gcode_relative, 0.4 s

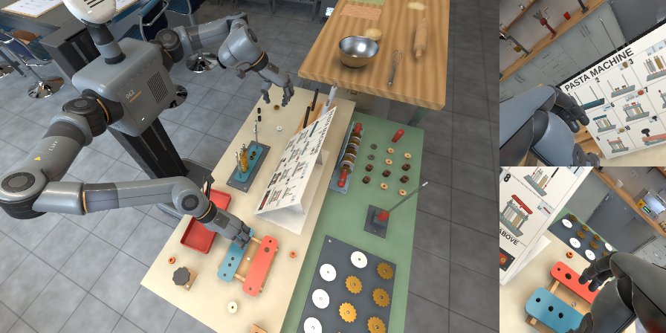R 624 -280 133, 0 -1 -100, 100 0 0, 70, tips 17 3 124, 28 90 125, 6 90 124, -16 90 121. L 580 162 300, 2 0 -100, -96 -28 -2, 41, tips 17 -18 124, 26 -75 125, 6 -75 125, -15 -75 121. Base. Camera 799 -430 857, -27 46 -85, 89 44 -5

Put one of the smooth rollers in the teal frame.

T1 G91 G1 X0.0 Y0.0 Z0.0 A0.0 B0.0 C0.0 S69.9
T2 G91 G1 X36.0 Y82.4 Z-13.1 A0.0 B0.1 C0.2 S40.7
